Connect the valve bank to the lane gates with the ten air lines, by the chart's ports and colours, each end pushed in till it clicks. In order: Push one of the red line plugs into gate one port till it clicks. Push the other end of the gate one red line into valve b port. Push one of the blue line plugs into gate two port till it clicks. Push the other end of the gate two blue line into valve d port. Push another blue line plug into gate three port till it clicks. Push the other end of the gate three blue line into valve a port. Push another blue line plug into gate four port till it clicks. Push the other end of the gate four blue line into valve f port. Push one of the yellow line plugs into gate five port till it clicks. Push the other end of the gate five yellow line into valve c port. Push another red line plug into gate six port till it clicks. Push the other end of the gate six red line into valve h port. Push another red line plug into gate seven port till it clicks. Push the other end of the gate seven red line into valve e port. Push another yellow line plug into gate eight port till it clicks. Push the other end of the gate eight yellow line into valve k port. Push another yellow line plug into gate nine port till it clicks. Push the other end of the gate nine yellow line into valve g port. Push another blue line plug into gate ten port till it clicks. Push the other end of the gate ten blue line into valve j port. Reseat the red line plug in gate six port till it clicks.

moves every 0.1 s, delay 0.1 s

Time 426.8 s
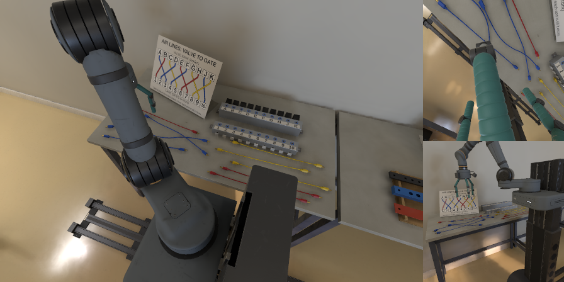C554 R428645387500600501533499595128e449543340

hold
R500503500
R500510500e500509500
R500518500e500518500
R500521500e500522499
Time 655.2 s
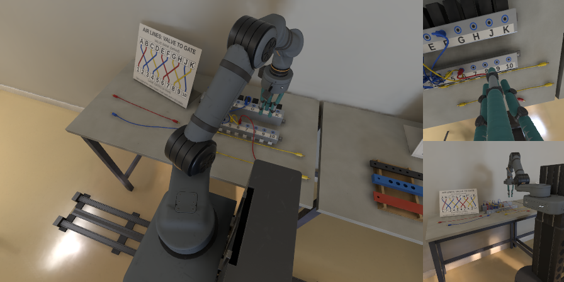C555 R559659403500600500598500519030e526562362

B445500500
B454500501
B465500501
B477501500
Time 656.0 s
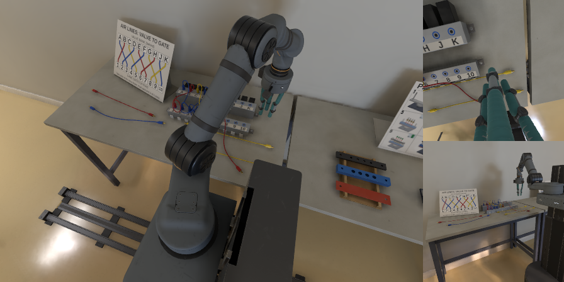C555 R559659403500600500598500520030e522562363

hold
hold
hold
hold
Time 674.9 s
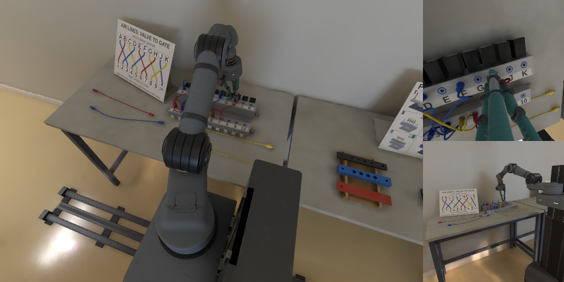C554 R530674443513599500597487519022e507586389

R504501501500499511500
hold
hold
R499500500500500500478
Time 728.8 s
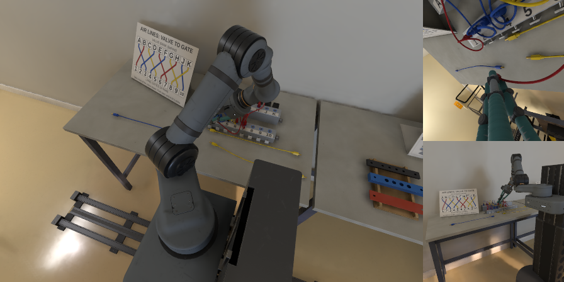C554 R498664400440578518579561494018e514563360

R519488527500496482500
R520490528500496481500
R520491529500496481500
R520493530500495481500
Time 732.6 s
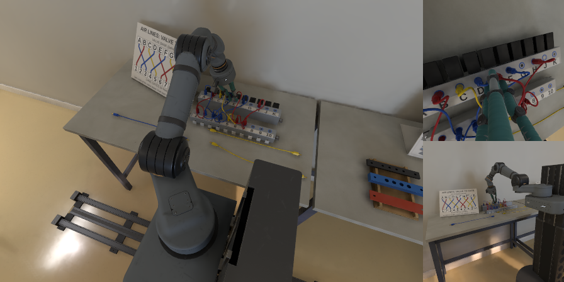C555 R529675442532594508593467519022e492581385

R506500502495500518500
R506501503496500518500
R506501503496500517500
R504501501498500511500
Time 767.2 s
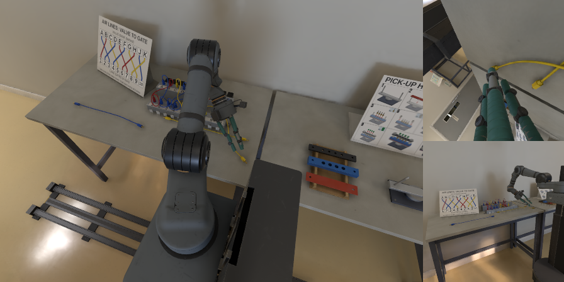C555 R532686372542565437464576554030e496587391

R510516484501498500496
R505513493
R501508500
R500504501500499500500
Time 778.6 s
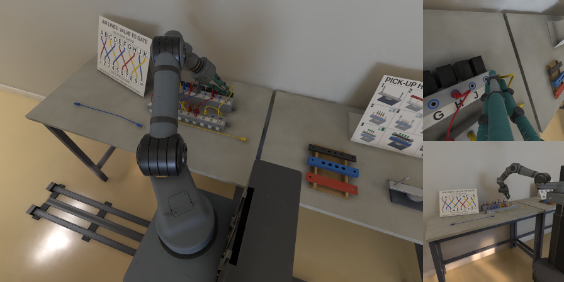C555 R518669446564576512575435515018e470583387

hold
hold
hold
R499507499499501498500
R498513499498501497500
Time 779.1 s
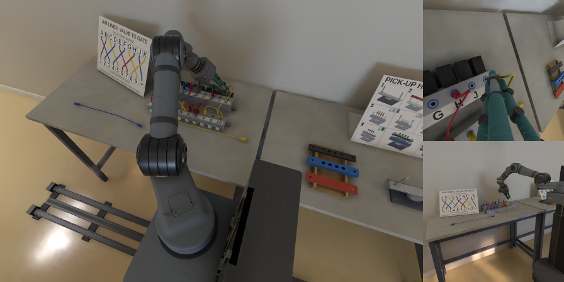C554 R518670446564576511574435514018e470584388

R498512500499501497500
R499508500
R499506500
R500506500
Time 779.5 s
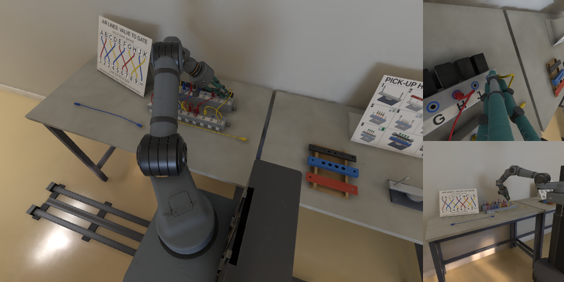C554 R518674446566574510573433514018e469589389

R500507500
R500507500
hold
hold
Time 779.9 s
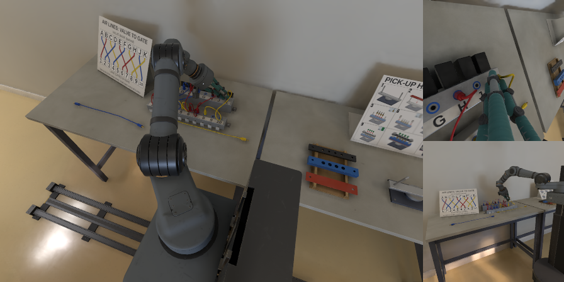C554 R518676446567574510572433514018e468590389

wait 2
R501501500498500507510
R501499500497500514504
R501497500497500516500
R500497500498500517500
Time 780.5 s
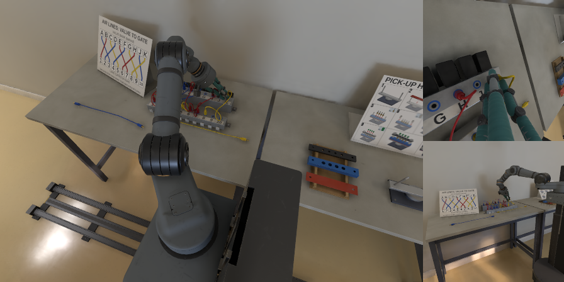C555 R518675446557582508580443516023e475586389

R500498500498500517500
R501498501498499517500
R501499501497499517500
R502498500497500517500
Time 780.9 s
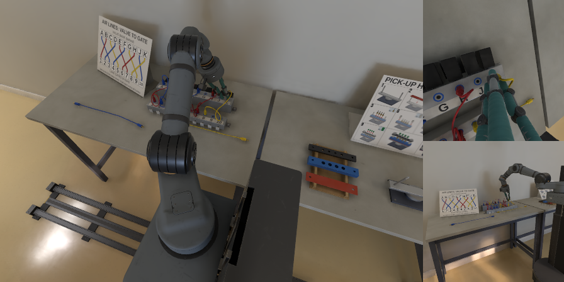C555 R518674446536593505592464518022e486583389

R504500501498500517500
R506501502498500517500
R507502501497500517500
R506501501498500516500
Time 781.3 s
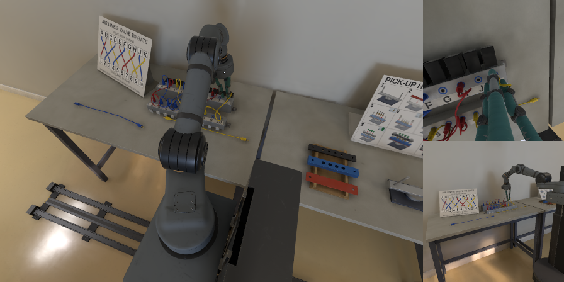C554 R520674447512599501597488519022e501589390

R504501501499500510500
hold
hold
R500500500500500500478
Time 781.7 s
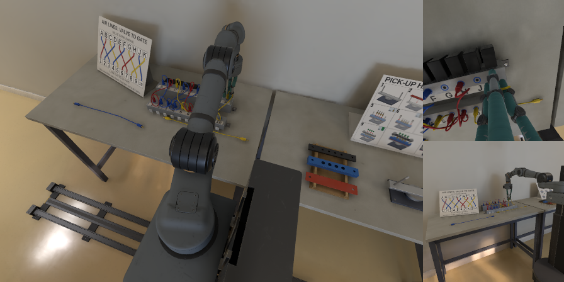C554 R521675447500600499598500519022e506593391

hold
hold
R500500500
hold
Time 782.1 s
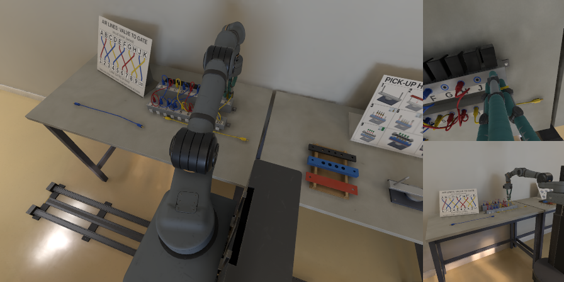C554 R522675447500600499598500519013e506593391

hold
hold
R499503500
R499507500
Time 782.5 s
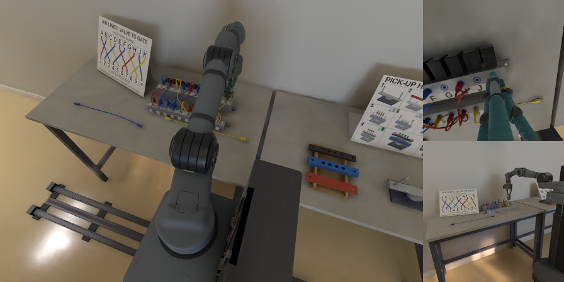C554 R522675447500600499598500519012e506593391

R499511500
R499513500
R499514501
R499512501
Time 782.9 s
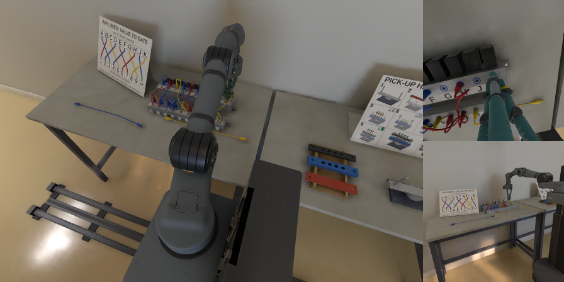C554 R522676447501600500598499519012e506594392

R499512501
R499511501
R499507501
R499503501
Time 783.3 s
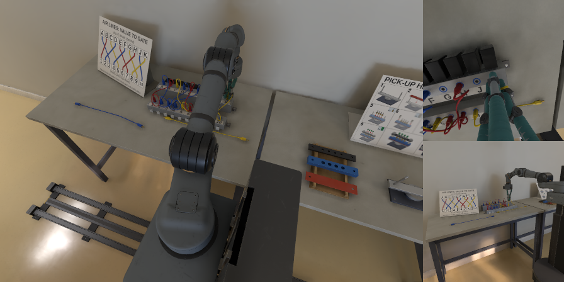C554 R522676447501600500598499519012e506594392

R499500501
R499499501
hold
hold
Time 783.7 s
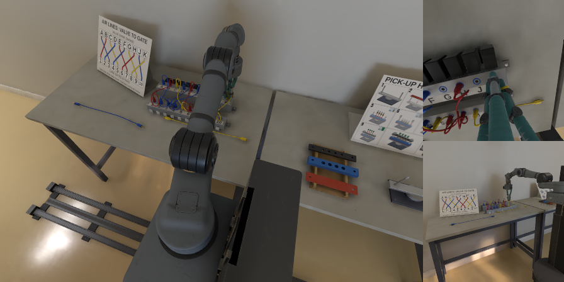C554 R522676447500600499598500519012e506594391

R499499501501500500515
hold
hold
hold
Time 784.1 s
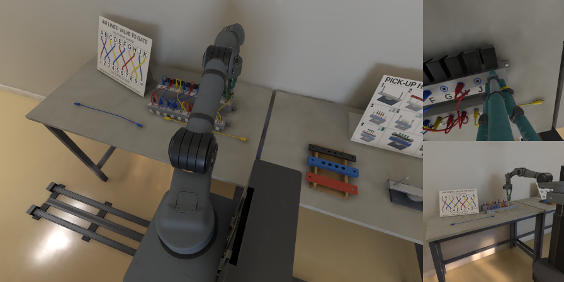C554 R522676447501600500598499519024e506593391

hold
hold
R500493498501500500503
R499481496504500499500
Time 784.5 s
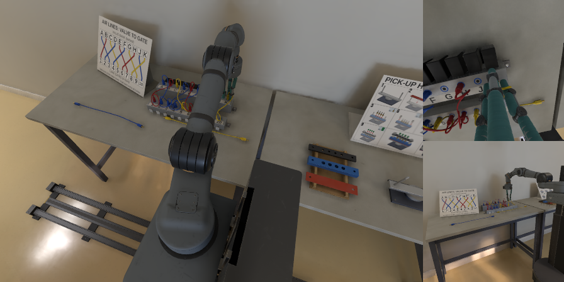C555 R521675446500600500598500519027e506591390

R499469495508500497500
R498462494510500496500
R498461494510500496500
R499463496511500496500
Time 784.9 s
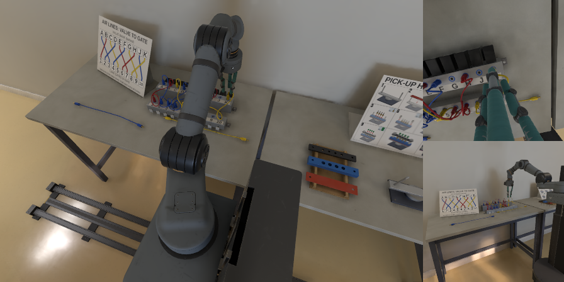C554 R521660445505599515598492519030e499570380

R500473498509500497500
R499488499
hold
R501502501
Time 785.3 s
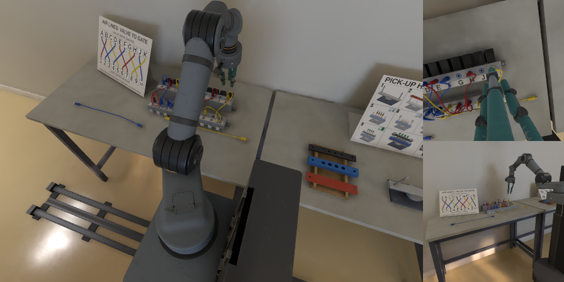C554 R520653444508597523598488518030e496563374

hold
hold
hold
B491500500
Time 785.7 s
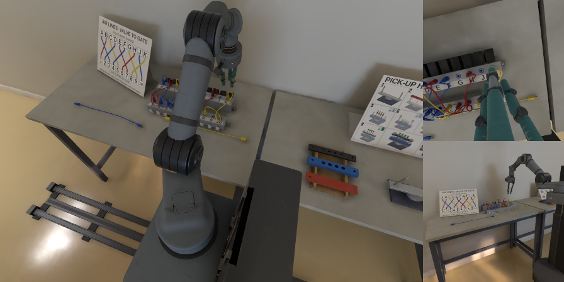C554 R521653444508597523598488518030e496563375

B476500500
B461500500
B451500500
B449500500
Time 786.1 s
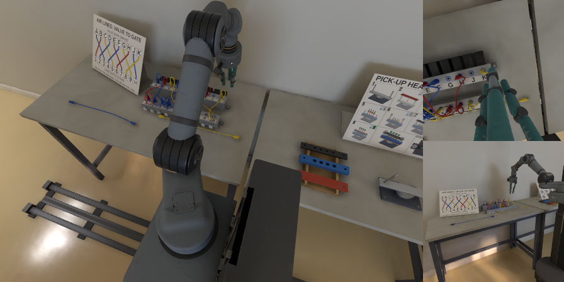C554 R521653444508597523598488518030e496563375

B454500500
B466500500
B483500500
hold
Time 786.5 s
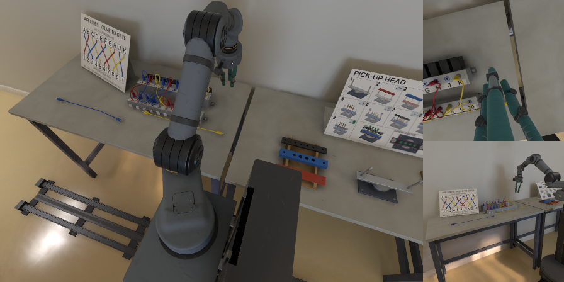C554 R520653444507597523598488518030e495563375

hold
hold
hold
hold
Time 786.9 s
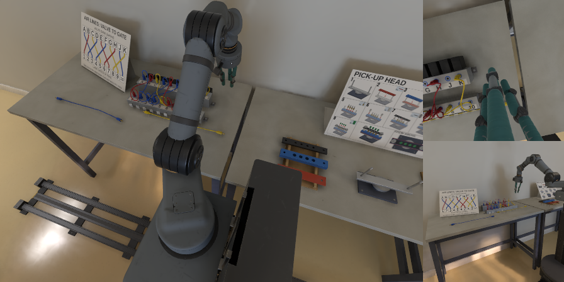C555 R521653444508597523598488518030e496563374

hold
hold
R499500498496493500500
R499500496493487499500
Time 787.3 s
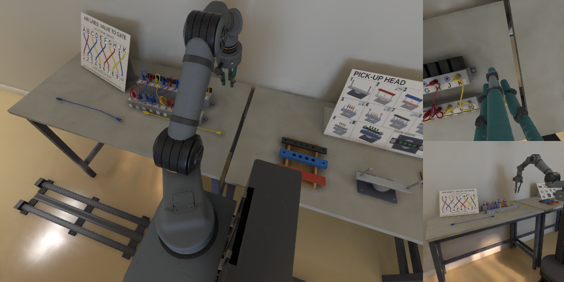C554 R521653443507598521597488522030e497563375

R498501496491485499500
R496502496491484499500
R496502495491484499500
R496501494491484499500
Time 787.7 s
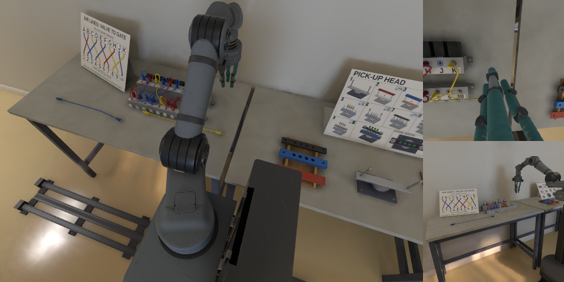C555 R519653441506599509588491546030e499568380

R495501493491484499500
R495502492491484499500
R494503492491484499500
R493503492491484499500
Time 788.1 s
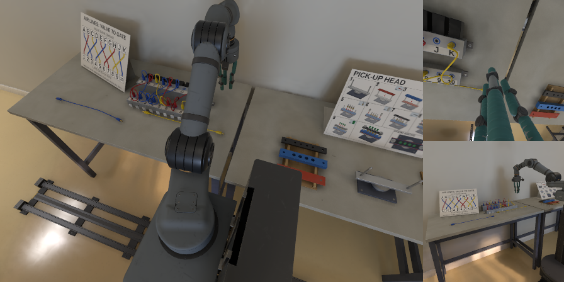C554 R517654438507600497574497567030e500573384

R493503491491485499500
R493504490491485499500
R493504490491484499500
R492504490491484499500
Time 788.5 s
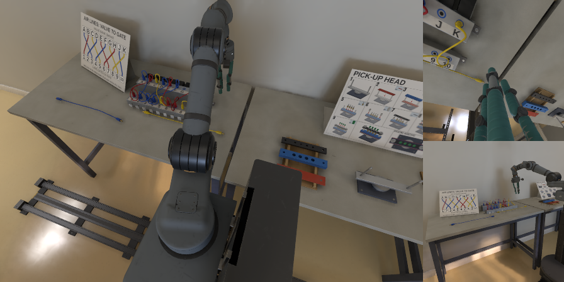C554 R514655434511598485556507583030e497579387

R492504489491484499500
R492504489491485499500
R491505489491485499500
R491505489491484499500
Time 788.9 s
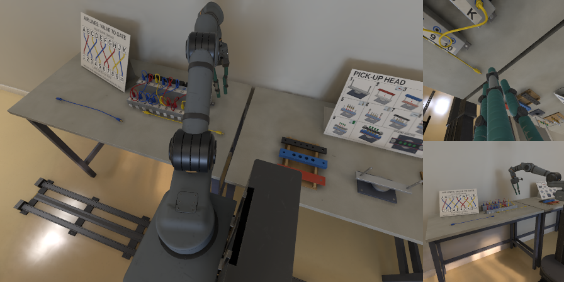C554 R510657430517595475535518592030e493583390

R491505488491484498500
R492506488491484498500
R492506488491484499500
R492506489491485499500
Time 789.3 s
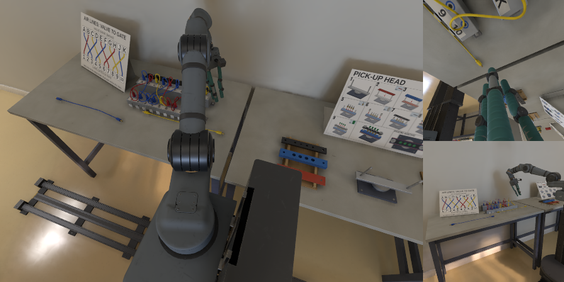C554 R507660425526591468512530595030e487584390

R492507489491485499500
R491507489491484499500
R492507489491484499500
R493507489491485498500
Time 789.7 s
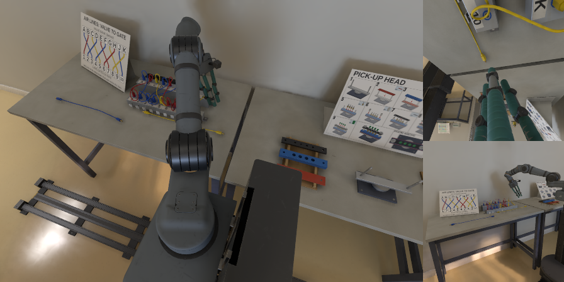C554 R503663420536586463490543590030e480585391

R493508490491485498500
R493508491491484499500
R493509490491484499500
R493509491491484499500
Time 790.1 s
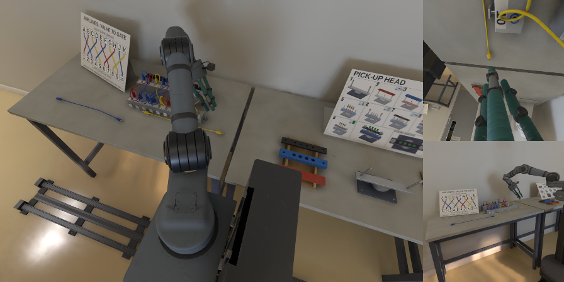C555 R500666416547580462470555578030e473586390

R494509491491485499500
R495509492492485499500
R496510493492484499500
R496510493491484499500
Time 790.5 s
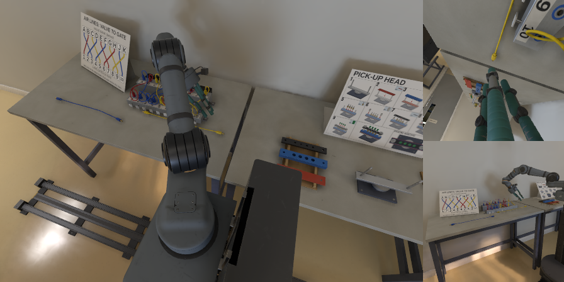C555 R497671412557574464454565561030e467587389

R496511493491485499500
R497511494491485499500
R498512495491484499500
R499513496492484499500
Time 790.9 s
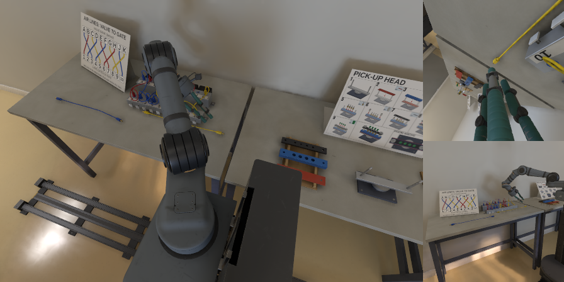C555 R496676409567568469444573538030e461590389

R501516496493486499500
R502519496493488499500
R501513498496493500500
hold
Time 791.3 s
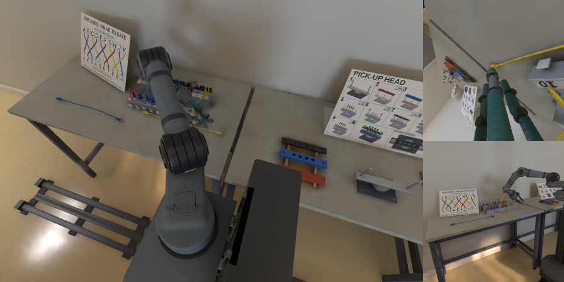C555 R496683408573564475440577521030e457593388

hold
hold
R516508496
R530515491501501501500
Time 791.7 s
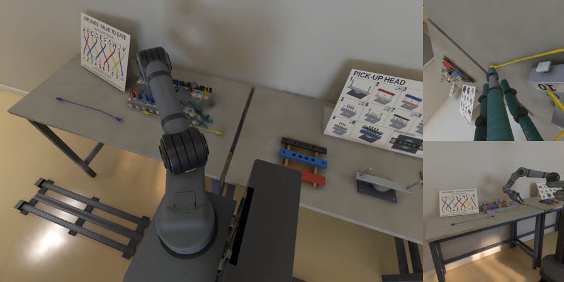C554 R499684407572564475439577521030e459593389

R531518491
R521516494500500501496e517506502
R509513497
R501509500
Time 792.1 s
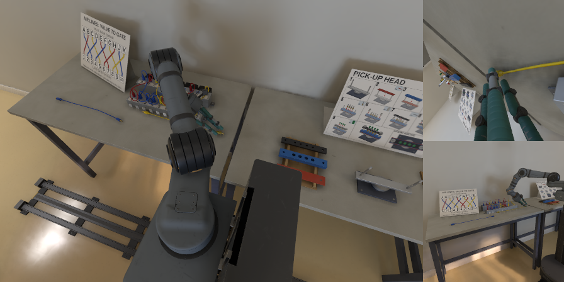C554 R508691404572565475439576522026e465596390

hold
R499501500
R500501500500500501495
hold
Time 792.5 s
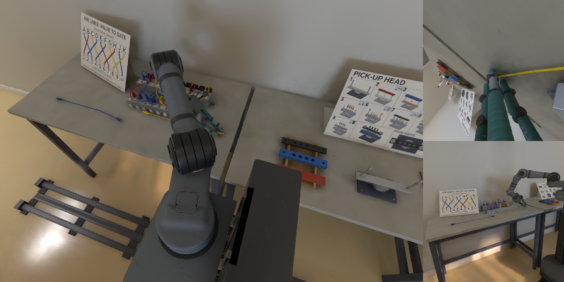C554 R508692405571565475438576522023e465597391

R500501500
hold
R500500500500500500479
hold
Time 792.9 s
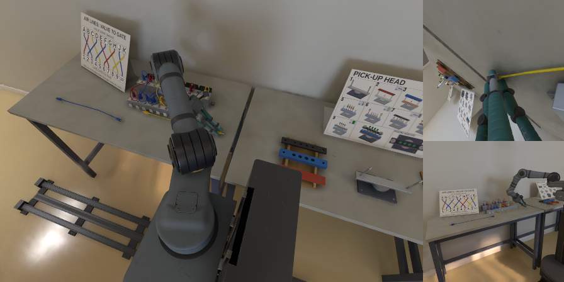C554 R508692405571566475438575522020e466597391

hold
hold
hold
hold
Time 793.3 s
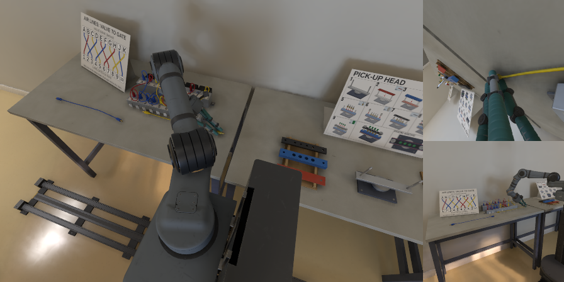C555 R508692405571566475438575522018e466597390

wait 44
R500497500
R500492500
R500485500
R500478500
R500481500
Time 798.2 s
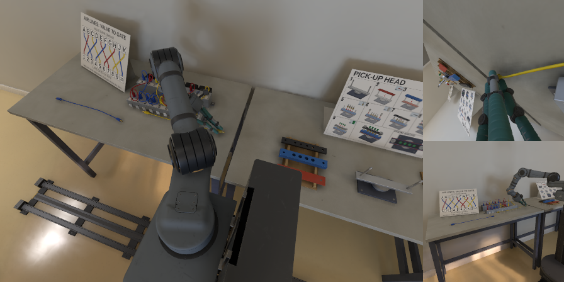C555 R508687405571566475438575522018e466591389

R500491499
hold
hold
hold
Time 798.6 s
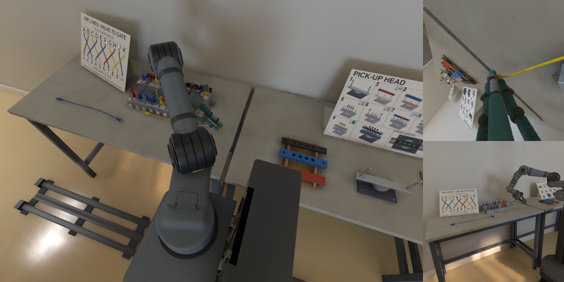C555 R508684404571566475438575522018e466589389

R489486492503503500500
R477474483507506499500
R471477478510509499500
R471486476512513499500
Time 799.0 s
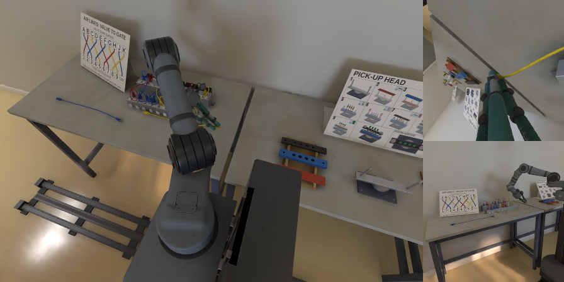C554 R502677400570567476440574531018e462580383

R472491477512514499500
R471493477512513499500
R471494476512513499500
R471495476513513499500
